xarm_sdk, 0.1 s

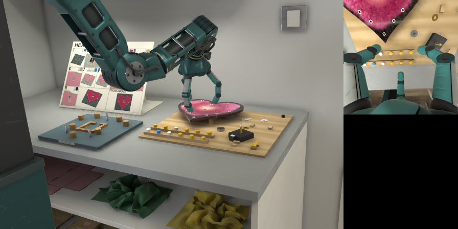R 545 -63 980, 13 0 -99, -47 -88 -6, 90, tips 0 -58 153, 44 26 152, -44 26 152. Base. Camera -411 -641 1314, 77 55 -32, 56 -82 -7
arm.set_servo_cartesian([544.7, -62.6, 980.0, -176.5, -6.7, -28.2])
arm.set_gripper_position(518)
arm.move_thumb(0.0, -57.5, 152.9)
arm.move_index(44.3, 25.6, 152.4)
arm.move_middle(-44.4, 25.6, 152.4)
base.move(0.0, 0.0, 0.0)

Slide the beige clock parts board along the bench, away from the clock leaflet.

arm.set_servo_cartesian([529.5, -53.2, 954.8, -178.5, -3.2, -26.6])
arm.set_gripper_position(566)
arm.move_thumb(0.0, -57.4, 152.9)
arm.move_index(50.6, 28.8, 152.6)
arm.move_middle(-49.4, 28.6, 152.4)
base.move(-0.2, 0.0, 0.0)
